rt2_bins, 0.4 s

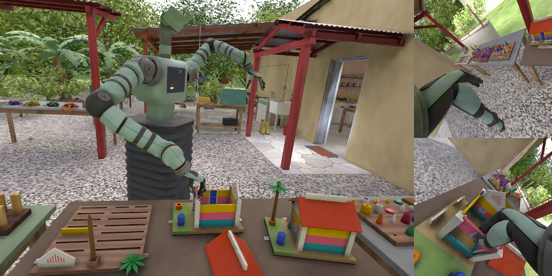R 378 -346 830, 3 2 -100, 89 45 4, 2, tips 13 32 104, 17 46 106, 4 47 105. L 435 354 1231, 0 0 -100, -100 0 0, 81, tips 13 10 103, 18 -89 104, 3 -90 105. Base. Camera 679 -1042 1280, -35 90 -27, 92 38 6

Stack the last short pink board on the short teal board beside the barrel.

0 128 128 92 128 128 128 255 128 128 128 128 128 128 128 128 128 128 128 128 128 128 128 0 128 128 128 128 128 128 128 128 128 128 128 128
